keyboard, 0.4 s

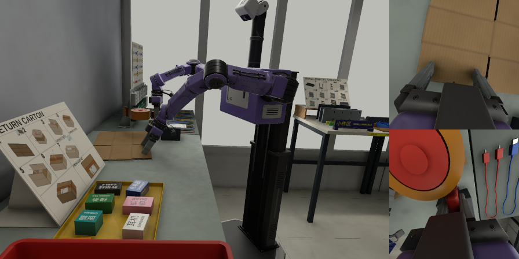R -203 316 1458, 0 100 0, 3 0 100, 26. L -221 411 1173, -51 86 -9, -23 -4 97, 94. Base. Camera 438, 1 25 97, 100 -5 0

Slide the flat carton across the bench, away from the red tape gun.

R> x10 L> d35 w26 i1 q6 l4
